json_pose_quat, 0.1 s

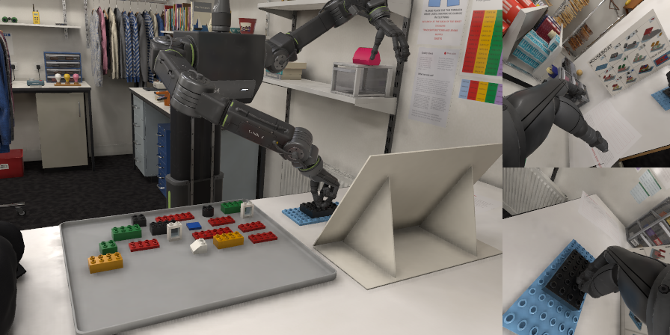R 561 16 39, 0 1 -100, 18 98 1, 0, tips 10 32 103, 19 35 103, 4 39 103, -8 35 51, -18 34 46. L 495 300 425, 0 0 -100, -100 0 0, 81, tips 13 10 103, 18 -89 104, 3 -89 105, -11 -90 102, -24 -88 86. Base. Camera 1326 -808 471, -76 58 -29, 59 81 5
{"right": {"position": [0.561, 0.016, 0.039], "rotation": [0.002, 0.091, 0.996, 0.005], "gripper": 0.000, "thumb": [0.010, 0.032, 0.103], "index": [0.019, 0.035, 0.103], "middle": [0.004, 0.039, 0.103], "ring": [-0.008, 0.035, 0.051], "little": [-0.018, 0.034, 0.046]}, "left": {"position": [0.495, 0.300, 0.425], "rotation": [0.001, -0.708, 0.706, -0.002], "gripper": 0.081, "thumb": [0.013, 0.010, 0.103], "index": [0.018, -0.089, 0.104], "middle": [0.003, -0.089, 0.105], "ring": [-0.011, -0.090, 0.102], "little": [-0.024, -0.088, 0.086]}, "base": [0.000, 0.000, 0.000]}

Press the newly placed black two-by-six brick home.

{"right": {"position": [0.560, 0.015, 0.034], "rotation": [-0.002, 0.090, 0.996, 0.000], "thumb": [0.010, 0.035, 0.102], "index": [0.022, 0.044, 0.106], "middle": [0.003, 0.042, 0.105], "little": [-0.017, 0.034, 0.046]}, "left": {"position": [0.498, 0.300, 0.424], "rotation": [0.000, -0.708, 0.706, 0.000]}}
